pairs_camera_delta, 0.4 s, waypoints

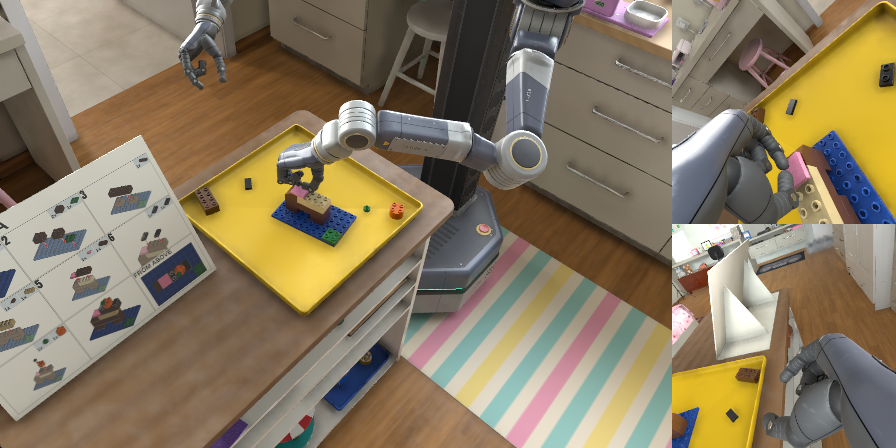R -283 -323 1243, 43 90 0, -84 40 -36, 23, tips 15 20 125, 15 73 125, 7 44 74, -10 41 66, -22 39 59. L -77 -74 1151, -12 74 66, 86 41 -31, 0, tips 17 -36 107, 19 -52 108, 6 -44 74, -10 -40 66, -21 -39 60. Base. Camera 916, 3 -64 -77

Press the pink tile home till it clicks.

R: position x=+0 y=+0 z=+0 grip=+1 thumb thumb_x=+0 thumb_y=+0 thumb_z=+0 index index_x=+0 index_y=+0 index_z=+0 middle middle_x=+0 middle_y=+0 middle_z=+0 ring ring_x=+0 ring_y=+0 ring_z=+0 little little_x=+0 little_y=+0 little_z=+0 | L: position x=-1 y=+5 z=+5 thumb thumb_x=+0 thumb_y=-5 thumb_z=+0 index index_x=+0 index_y=+1 index_z=+0 middle middle_x=+0 middle_y=+0 middle_z=+0 ring ring_x=+0 ring_y=+0 ring_z=+0 little little_x=+1 little_y=+0 little_z=-1 | base forward=+0 left=+0 turn_left=+0.0
